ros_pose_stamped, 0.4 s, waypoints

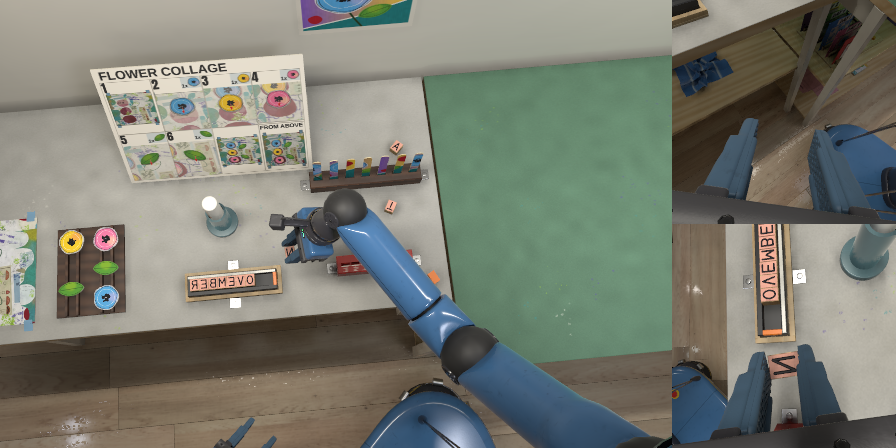R 655 -224 154, 27 40 -87, 78 -63 -5, 25. L 477 89 114, 1 -73 -68, -100 -2 0, 44. Base. Camera 428 -84 1383, 15 -19 -97, -77 -63 0
right_pose: {position: {x: 0.6551, y: -0.2240, z: 0.1539}, orientation: {x: -0.875, y: -0.413, z: -0.216, w: 0.128}}
right_gripper: {position: 0.0248}
left_pose: {position: {x: 0.4774, y: 0.0891, z: 0.1137}, orientation: {x: 0.653, y: -0.643, z: 0.285, w: 0.280}}
left_gripper: {position: 0.0438}
base: {forward: 0.0000, left: 0.0000, turn_left: 0.000}

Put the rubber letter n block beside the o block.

right_pose: {position: {x: 0.6848, y: -0.1525, z: 0.1079}, orientation: {x: -0.892, y: -0.372, z: -0.235, w: 0.101}}
right_gripper: {position: 0.0138}
left_pose: {position: {x: 0.4768, y: 0.0888, z: 0.1141}, orientation: {x: 0.653, y: -0.643, z: 0.285, w: 0.280}}
base: {forward: -0.0001, left: 0.0000, turn_left: 0.000}
